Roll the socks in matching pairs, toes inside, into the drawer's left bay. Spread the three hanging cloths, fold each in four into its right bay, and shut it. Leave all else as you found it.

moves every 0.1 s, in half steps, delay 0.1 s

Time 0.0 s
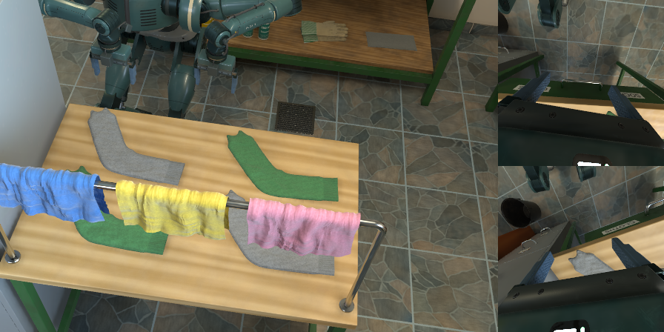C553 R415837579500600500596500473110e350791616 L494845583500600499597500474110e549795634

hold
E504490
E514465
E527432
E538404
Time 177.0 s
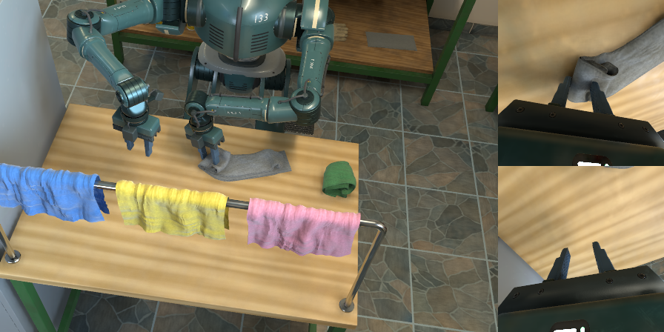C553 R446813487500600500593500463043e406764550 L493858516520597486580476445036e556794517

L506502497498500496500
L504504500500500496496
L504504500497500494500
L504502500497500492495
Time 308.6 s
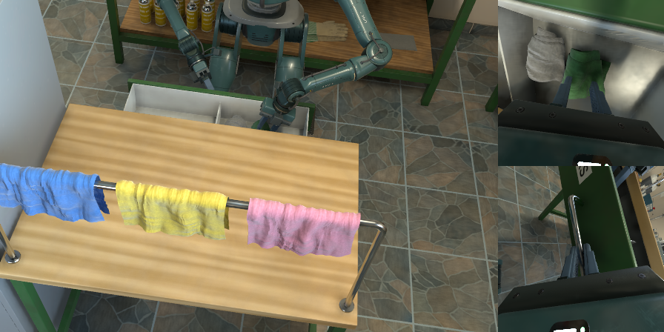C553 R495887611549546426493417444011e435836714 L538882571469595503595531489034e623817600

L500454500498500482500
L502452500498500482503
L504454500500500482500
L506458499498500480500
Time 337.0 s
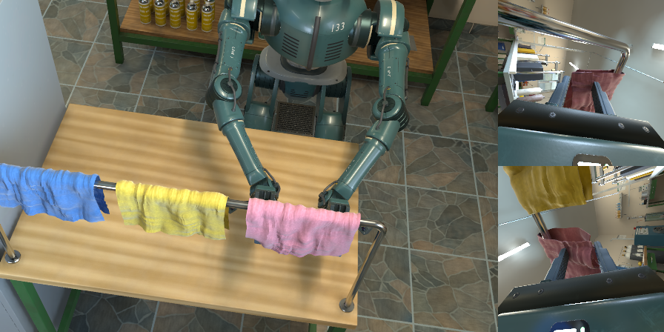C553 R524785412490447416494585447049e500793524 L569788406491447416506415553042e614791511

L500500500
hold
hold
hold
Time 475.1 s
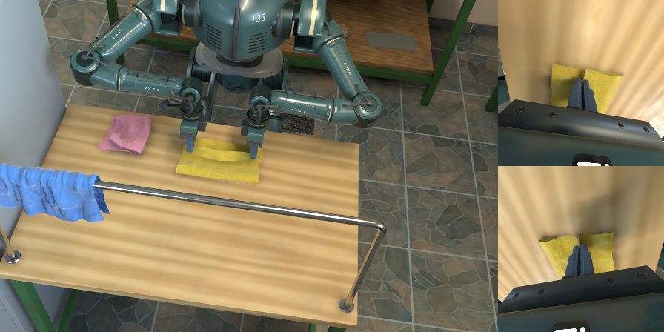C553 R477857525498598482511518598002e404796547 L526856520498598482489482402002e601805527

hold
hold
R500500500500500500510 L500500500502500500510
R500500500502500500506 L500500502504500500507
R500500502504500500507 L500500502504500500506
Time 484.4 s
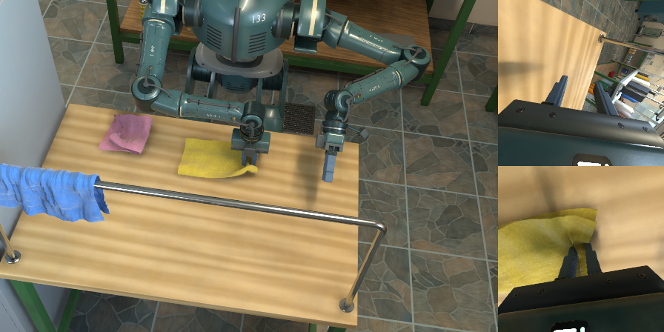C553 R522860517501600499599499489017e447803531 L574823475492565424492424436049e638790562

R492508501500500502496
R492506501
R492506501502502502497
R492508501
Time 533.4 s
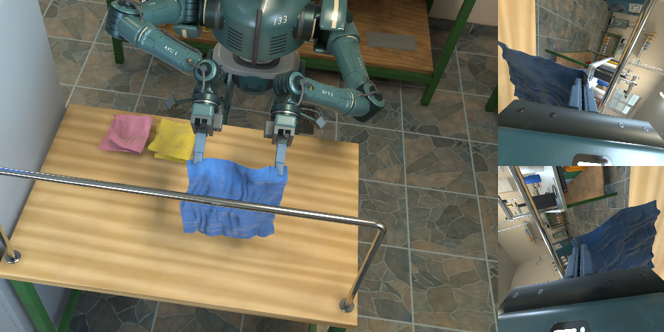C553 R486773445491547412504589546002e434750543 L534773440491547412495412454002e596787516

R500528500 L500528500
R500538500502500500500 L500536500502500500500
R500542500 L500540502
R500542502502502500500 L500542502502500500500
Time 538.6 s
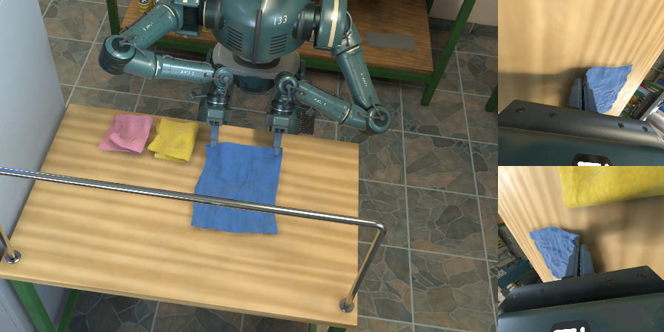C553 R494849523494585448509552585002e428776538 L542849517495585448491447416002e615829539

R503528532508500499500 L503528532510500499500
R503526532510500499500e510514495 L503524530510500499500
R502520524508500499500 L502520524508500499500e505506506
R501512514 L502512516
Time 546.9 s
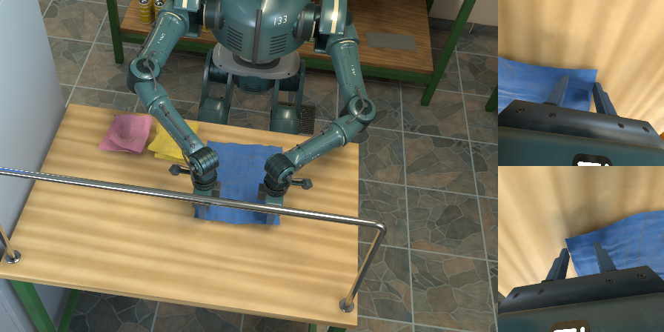C553 R490857471500600500511500599046e446786530 L538857468500600500489500401046e594801518

R500514504 L498512500
hold
hold
hold
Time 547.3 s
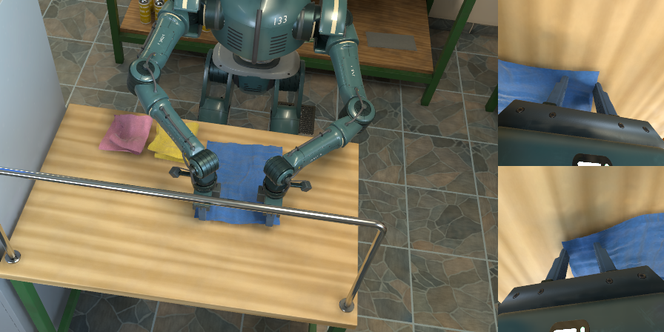C553 R490859472500600500510500599046e445788530 L538859468500600500489500401046e594802518

R500502500 L500502500
R500504500 L500504500
R500506500 L500506500
R500508500 L500506500
R500508500 L500508500500500500497
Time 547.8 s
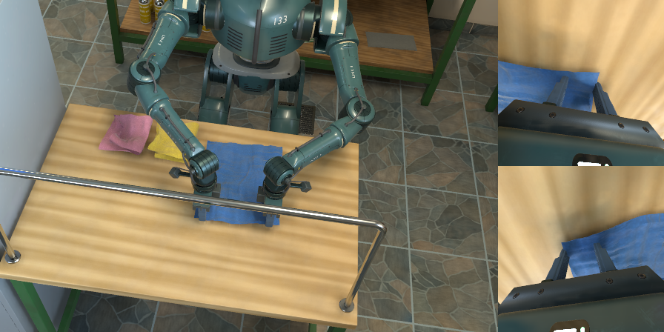C553 R490860472500600500510500599046e446788530 L538860468500600500489500401046e594802518

R500508500 L500510500500500500509
R500510500500500500495 L500510502500500500497
R500510504 L500510504
R501510506500500500492 L502508504502500500495
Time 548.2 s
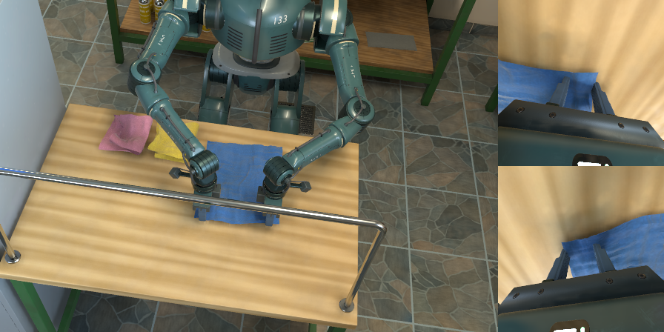C553 R490860472500600500510500599041e446788530 L538860468500600500489500401041e593802518

R499510506 L503508506
R499510506502500500496 L503508506500500500496
R499508506 L503510508
R499508506500500500495 L503510506500500498495
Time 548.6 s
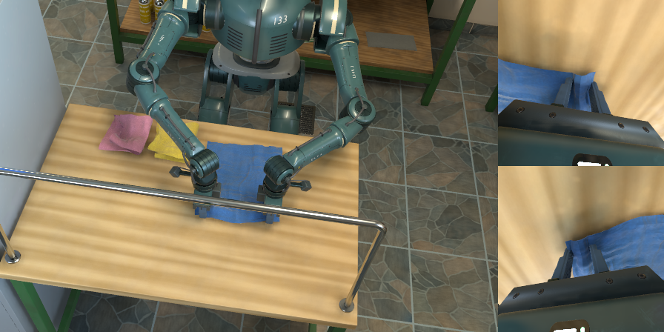C553 R490860473500600500510500599032e445788531 L538860469500600500489499401032e594803519

R501508508 L501508508
R501508506502500500496 L501508506502500500496
R501510506 L503508508
R501508506500500500495 L503510506502500500495
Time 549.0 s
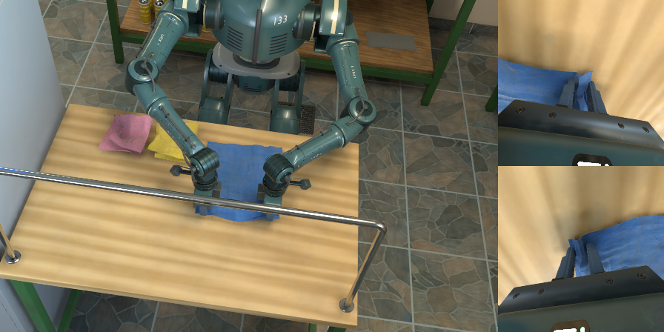C553 R490860474500600500510500599023e444788531 L538860470500600500489500401023e595803519

R501508508 L503508506
R499510508502500500495 L503508506500498500495
R499510508 L503510508
R499508506502500500496 L503510508500500500496
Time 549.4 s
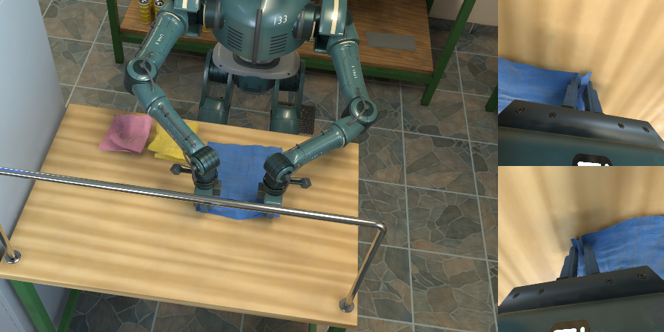C553 R490860475500600500510500599013e443788531 L538860471500600499490499401013e596803519

R501508508 L501510508
R501510508500500500497 L501510506502500500497
L503508508
R499508506502500500495 L503508508
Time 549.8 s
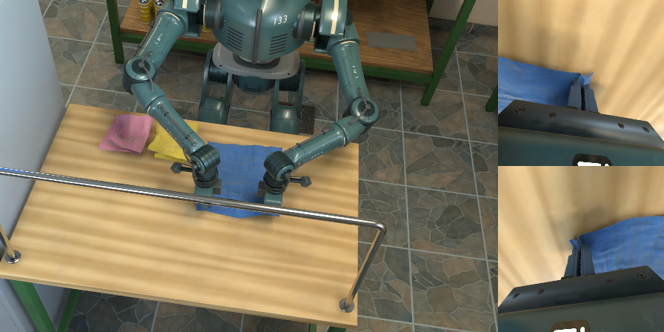C553 R490860476500600499510501599003e442788531 L538860472500600499489499401003e597803519

R499508508 L503510508
hold
R500510504 L502508504
hold
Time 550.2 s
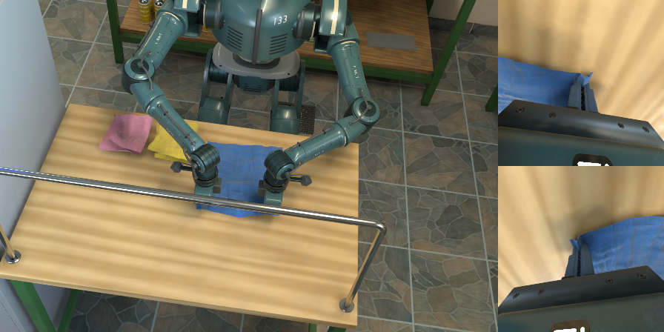C553 R490860477500600500510500599002e442788532 L539860473500600499489499401003e598804519

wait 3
R500504504 L500504504
R501496506500500500500 L501496506
R499484508 L503484508500500500495
R499472510496502500500 L503472510498500500500
R501466514 L501466514496500500500
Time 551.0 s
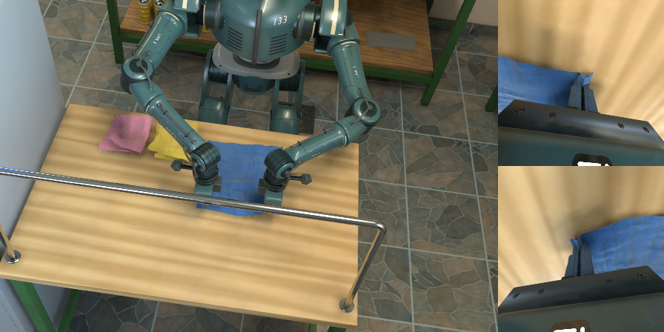C553 R490859478500600500510500599002e440787532 L539858474500600500489500401002e599803520

R502468516496500500500 L500468516
R502468518 L502470520496500500500
R500472522498500500500 L502472522
R502474524496500500500 L503474526496500500500
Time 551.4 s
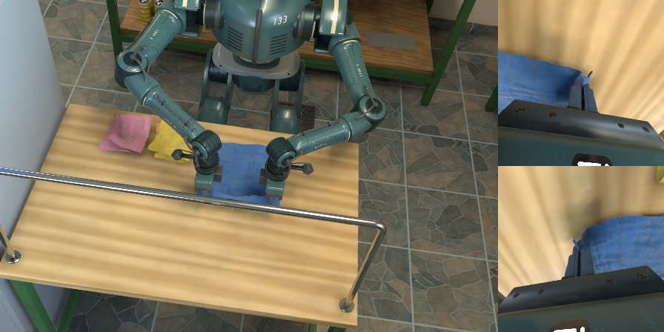C553 R490852481500600497510503599002e437783534 L539852478500600497489497401002e602801520

R501474528496500500500 L501474528496500500500
R501476530496500500500 L501476532
R501480530496500500500 L503480532498500500500
R503488532e485482510 L501488532496500500500
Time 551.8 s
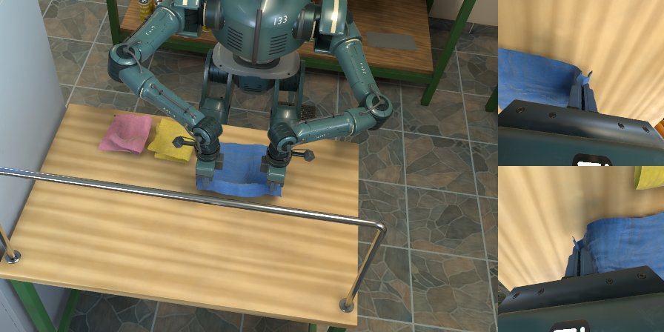C553 R491847487499600494510507599002e432780536 L539846484500600494489494401002e606799521

R501492534496500500500 L501492534496500500500
R501494534496500500500 L502494536496500500500
R501494534496500500500 L502494536496500500500
R501496534496500500500 L502498536496500500500
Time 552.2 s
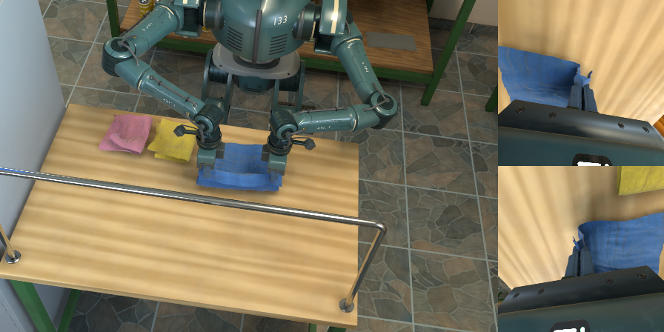C553 R491844494499600491510509599002e428777538 L540844491499600491489491401002e609799522

R503498534496500500500 L502498538496500500500
R501500534496500500500 L502498538496500500500
R501500534496500500500 L502500536496500500500
R501504534496500500500 L502504536
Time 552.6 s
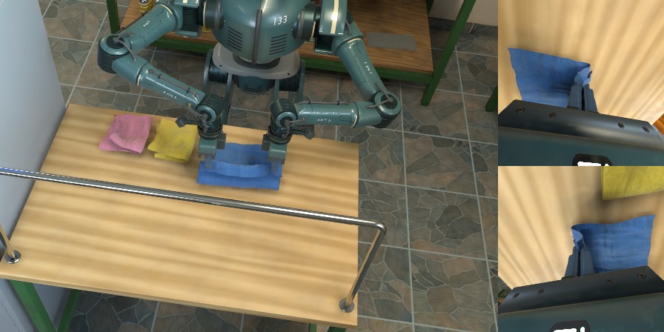C553 R491844501499599488510512599002e425776540 L540843498499599488490487401002e612800523

R501508534 L502508536498500500500e506498503
R501512534498500500500 L502512536
R501516534 L502514536498500500500
R501518532498500500500 L501518534498500500500
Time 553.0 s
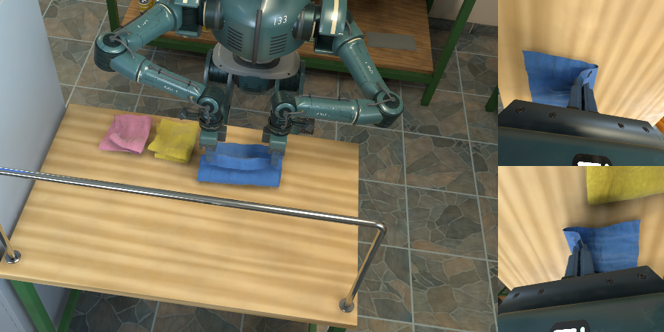C553 R492845508499599485510515598002e423776542 L540844506499599486490486402002e614800524

R503520530496500500500 L501520532496500500500
R503520530 L501520532
R501520530498500502500e498502500 L503520532498500500500
R501522530e502502498 L503522530
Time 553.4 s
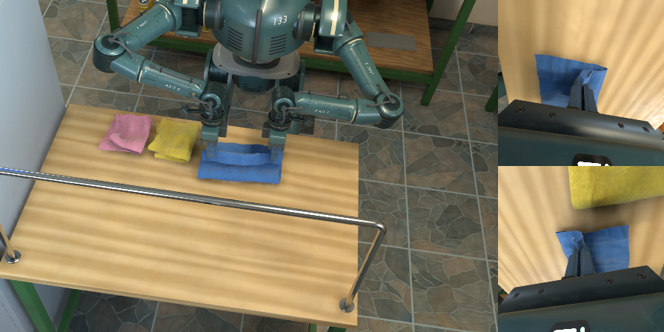C553 R492849515499599483510517598002e422778542 L540848513499599484490483402002e615803526

R503522528498500500500 L503522528498500500500
R503524526 L501524526
R502524524498500500500 L502524524
R502520518 L502518518
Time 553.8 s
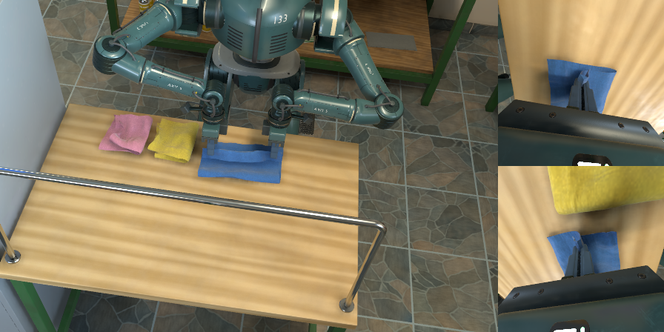C553 R492854521498598482510518598002e422780542 L541853519499598482490482402002e616806527

R501514512 L501512512498500500500
L501506506
hold
L500500500
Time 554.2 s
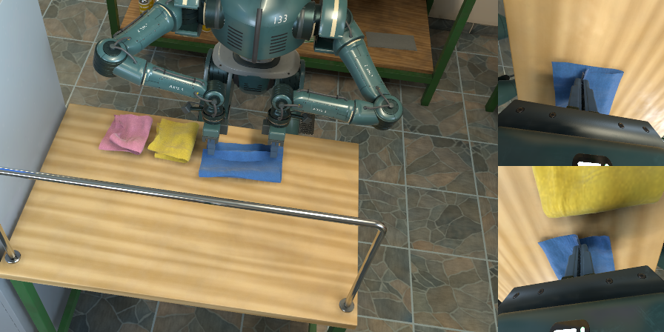C553 R493857523498598482510518598002e422782542 L541856522499598482490482402002e617808528

hold
R500500500
R502500500 L502500500
R504500500 L504500500502500500500
R506500501502500500500 L506502501
R506502501504502498510 L506502501504500500510
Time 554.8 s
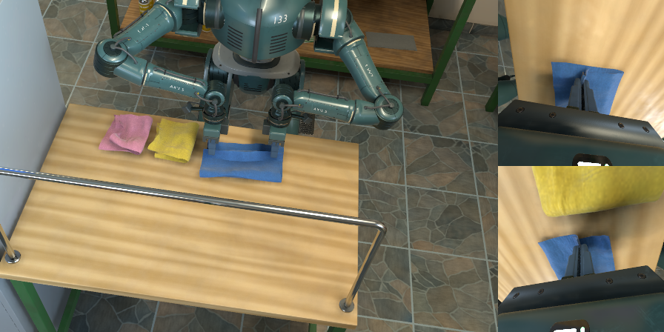C553 R493857523498598482510518598002e422782542 L542856522499598483490483402002e617807528

R504502502504502498505 L504502504504500500505
R502502504504500500506 L502500504504500500506
R500502504504500500500 L500500504504500500500
R500502504504500500506 L500502504504500500511
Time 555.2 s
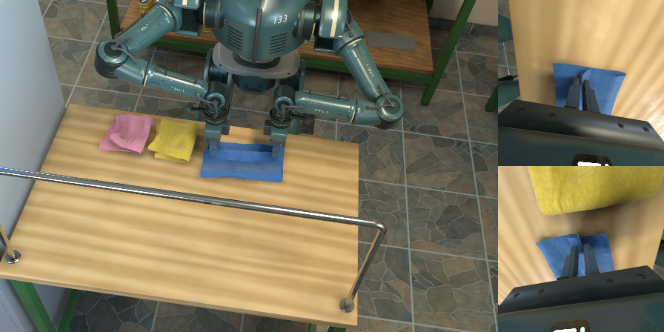C553 R494857524499599485511515598013e423782541 L543856523499599485490485402011e618807529

R501500506504500500500 L501502506504502500500
R501500508504500500500 L501502508504502500500
R501502510504500500500 L501502510504500500500
R501502514504500500503 L501502514504498500503
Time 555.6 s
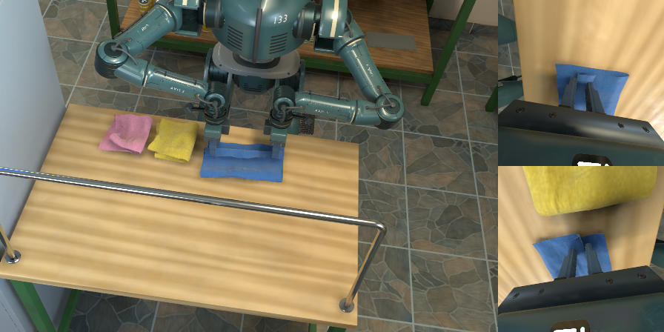C553 R494857525499599488511512599018e423782541 L543857524499599488489488401018e618808529

R502502518504500500500 L502502518504500500500
R502502520504500500500 L502502520506500499500
R500502524504500500500 L502502524
R501502528504500500500 L503502526
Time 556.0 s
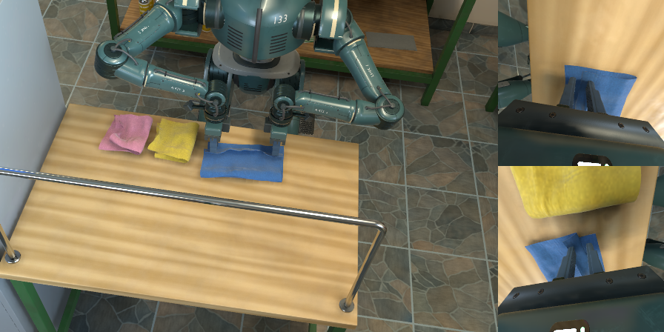C553 R495858529499600491511509599021e423783541 L543857528499600492490492401021e618808529

R503502528 L503502528502500500500
R503502528502500500500 L503502530
R503502528 L503500528
R501502528 L501500526
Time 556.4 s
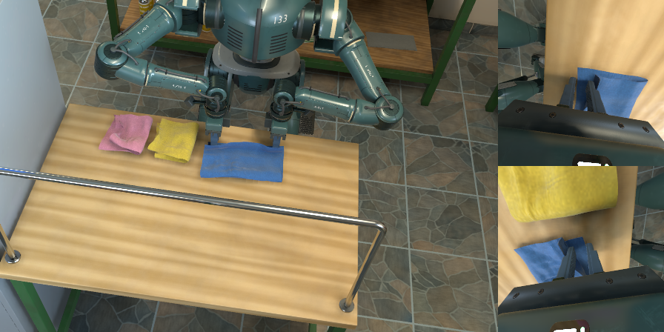C553 R495858535500600492511508599021e423784542 L544858534499600493490493401021e618810530

R501500526e502496498 L501500526
R500500522 L502500524
R502500516 L502500516
R501500510 L501500510
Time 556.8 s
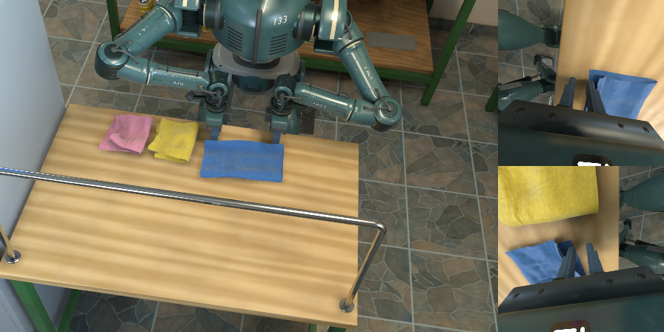C553 R495858540500600493511507599021e423784541 L544857539499600493490493401021e617811530

hold
R500500502 L500500502
hold
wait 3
R502488498502502500500 L502488496
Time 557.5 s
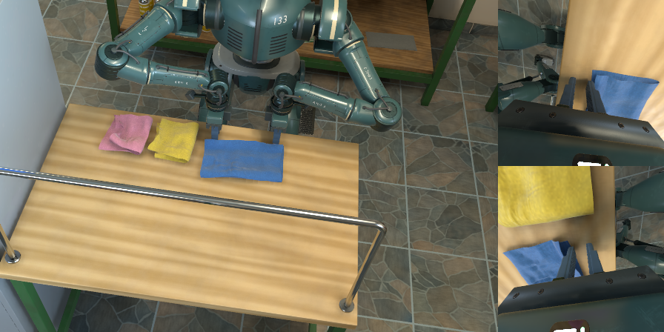C553 R495858541500600493511507599021e423784541 L544858540500600493490493401021e617812530

R504474498504506500504 L505476491500500500505
R506456495506512499500 L514456480
R510446495508518499503 L519444474500500500505
R513452493508524499500 L527444467
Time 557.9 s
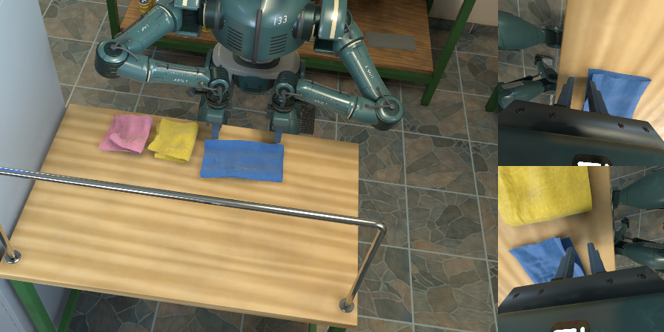C553 R496853541500600495515505599025e423781541 L545853538499600493490493401026e619809529

R515468492508526499500 L530454463498502500500
R519482488504530500500 L534464458494500501500
R525486485502532498503 L540468456492500501504
R528490483500534500500 L544472455490500501500
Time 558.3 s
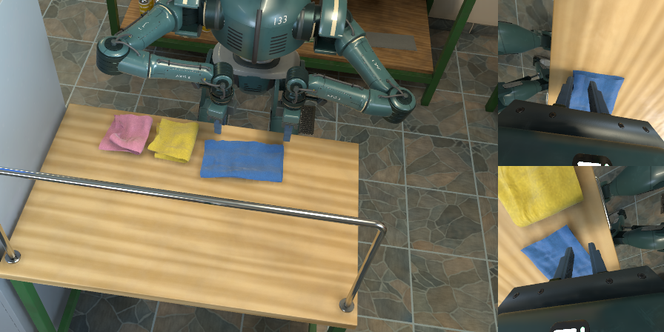C553 R499845539500600500534500594028e425778540 L551842530499600491489491401028e625801531

R530492483500534500500e528488483 L546476453490500501500
R534494480500534500500 L549478451490500501500
R536494480500534500504 L550480453490500501505
R536494480500534500500 L548482453490500501500
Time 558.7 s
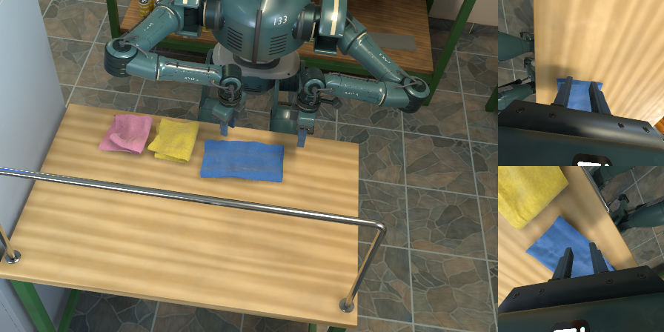C553 R506844535500600500556500583031e431776536 L561837520498599484489484402032e635797538

R536496480500534498500 L545484451490500501500
R536500480500534498500 L543484449490500501500
R536500480500534500503 L537486450486500501504
R536500480500534500500 L535486450482500502500
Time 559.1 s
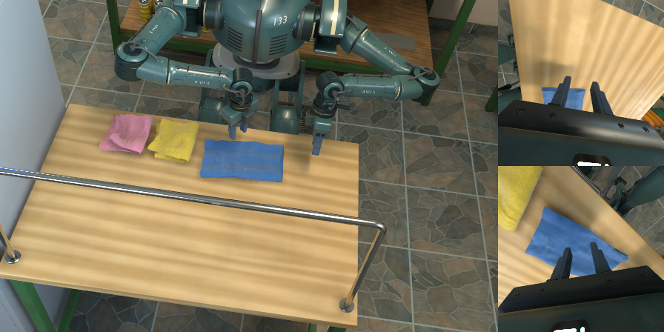C553 R513843531500600500575500566035e439777533 L571833510497597477489477403037e643794545

R536502480500532500500 L535488452478500502500
R538504480500532500500 L533488450476500502500e521488532
R540506478500534500500 L531488451476500502505e519490530
R540508478500534500500 L531488449476498502500e517492528
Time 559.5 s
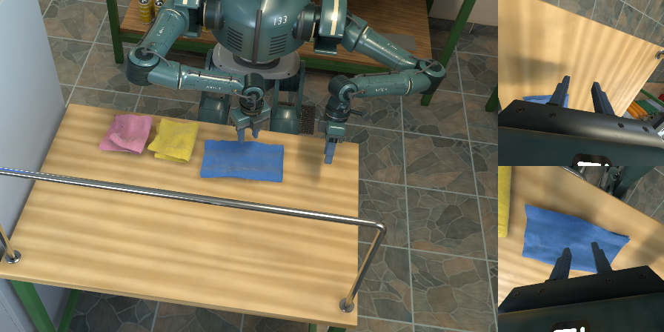C553 R521843527500600500589500546038e447777530 L578830500496593464490463408041e647792552

R538508480500534498504 L529490451476498502500
R538508480498534498500 L525490449476500502500
R538512480498532500500 L523488451476500502503
R536514482500530500500 L519486450474500503500
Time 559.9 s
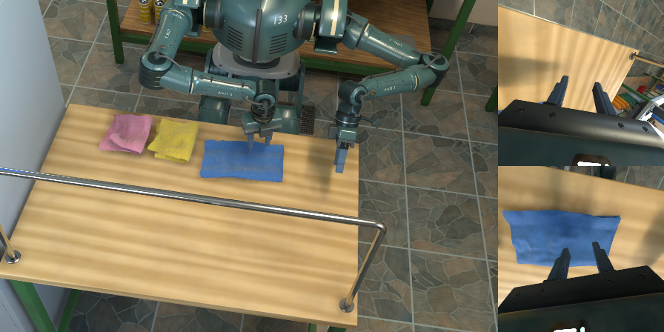C553 R529845522500600500597500523042e455778528 L585828489495585448491448415046e651791557

R535516484500528500500 L515484452474500505500
R531524485500524500500 L509482453472500505500
R529530487500520500500 L508482457470500503500
R521528492500514498500 L505486467476500502500
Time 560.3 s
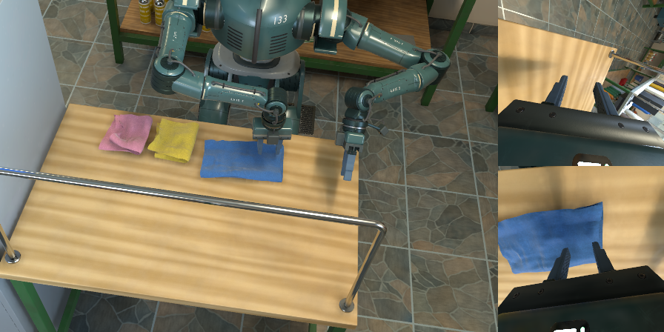C553 R537849519500600500600500502042e463781527 L588825479493574433492433426049e652791560

R514518495500508498500 L502492480484500502500
R506508497500504500500 L501496490
hold
R500500500
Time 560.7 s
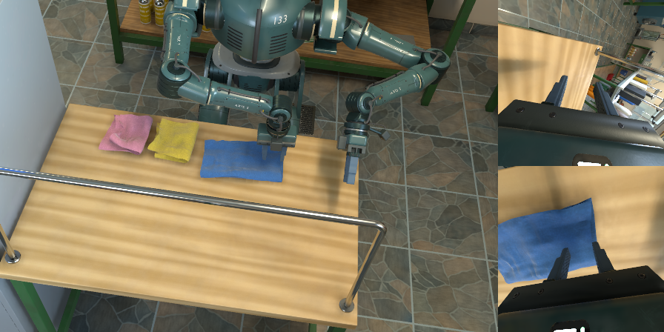C553 R540853517500600500600500495042e467784527 L589823474492565424493424436049e653792561

hold
hold
R500504500
R500508502500498500500
R498514504
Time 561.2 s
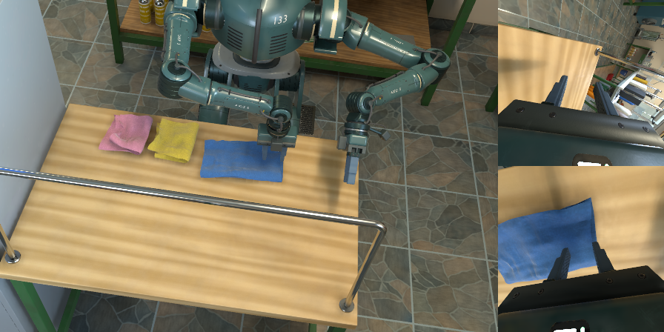C553 R540853518500600500600500495042e467784527 L589823474492565424493424436049e653792561

R498518504500496500500
R498520504498496498500
R500520504498496498500
R500516504500498500500e502500500
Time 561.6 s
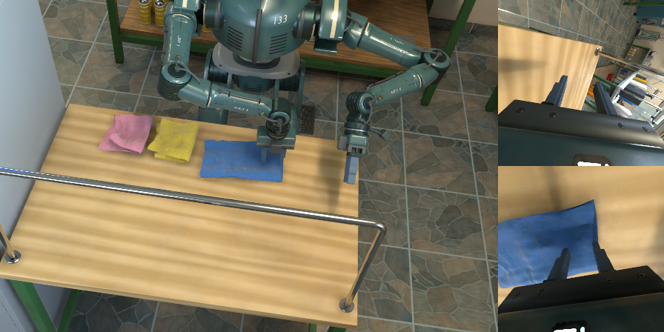C553 R540857518500600499600500497042e466786527 L589823474492565424493424436049e653792561

R500510502
R500504500
hold
hold
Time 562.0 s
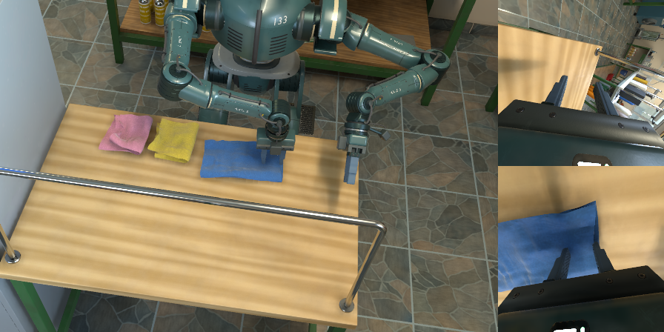C553 R540859519500600500600500498042e467786527 L589822474492565424493424436049e653792561

hold
R500502500
R500504500
R500506500
R500506500
R500506500
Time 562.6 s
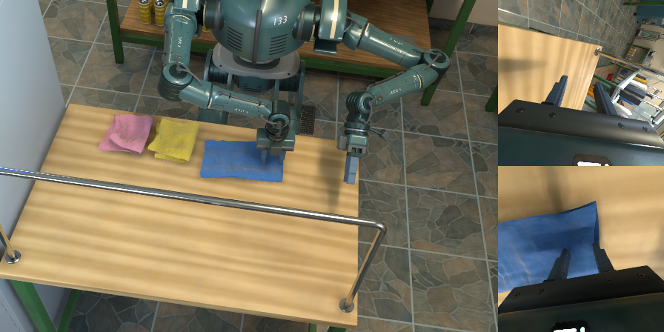C553 R540860519500600500600500498042e467787527 L589823474492565424493424436049e653792561

R500508500
R498508500500498500496 L500500498
R496508500
R496508500500500500494
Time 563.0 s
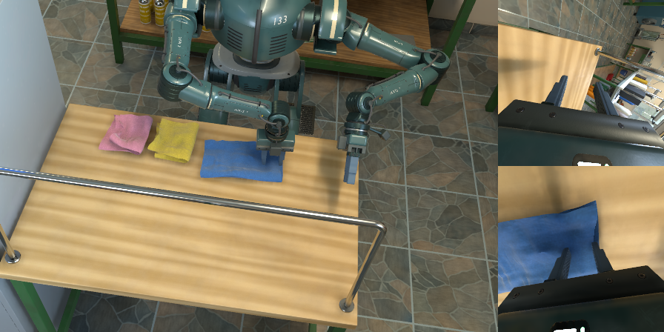C553 R540860519501600499600499499038e467787527 L589822474492565424493424436049e652792561

R494508501 L500500500
R492506501500500502495
R492506501
R492506501500500500496
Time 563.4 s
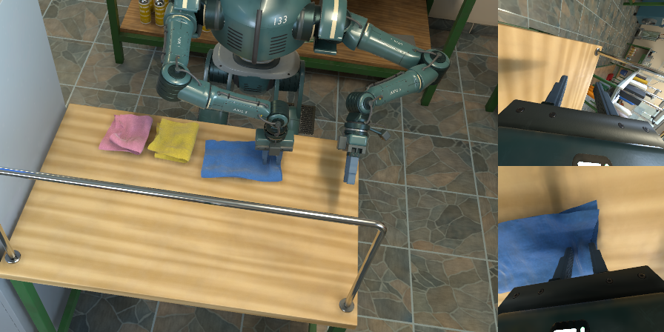C553 R539860519500600499600500499030e466787527 L589823474492565424493424436049e652792561

R492506499
R492508499500500502495
hold
R494506501500500502495
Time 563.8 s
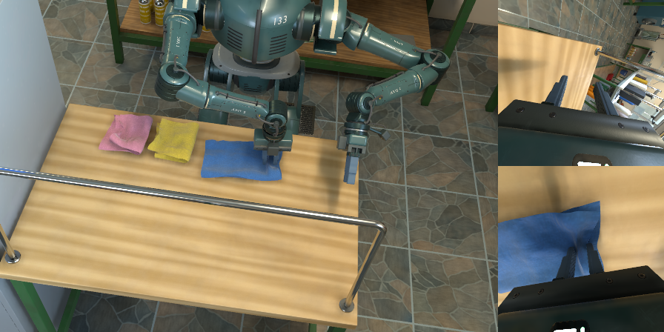C553 R538860519501600499600499499021e465787527 L589822474492565424493424436049e652792561

R492506501
R492506499502500500496
R492506499
R492506499500500500496
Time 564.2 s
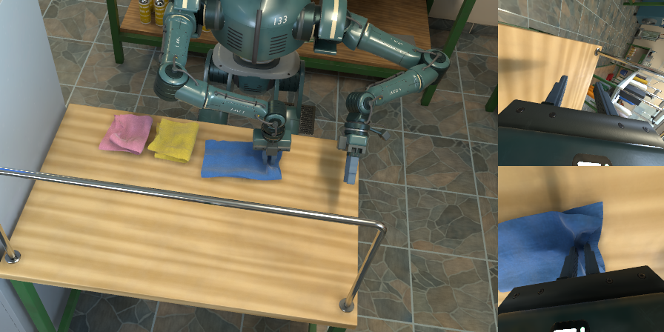C553 R537860519501600500600499499013e464787527 L589822474492565424493424436049e652792561

R492508501
R492506501500500502497
R492506501
R494508501
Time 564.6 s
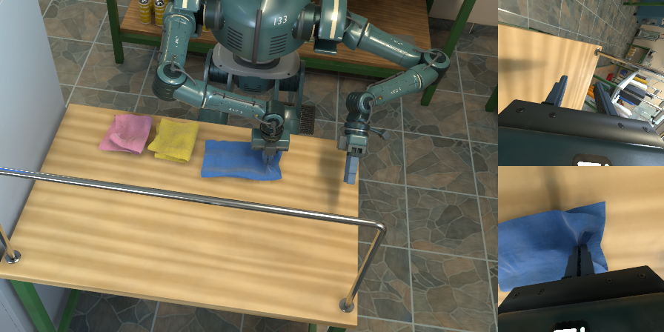C553 R536860519500600500600500499003e463787527 L589822474492565424493424436049e652792561

R492506499
hold
hold
R496508500
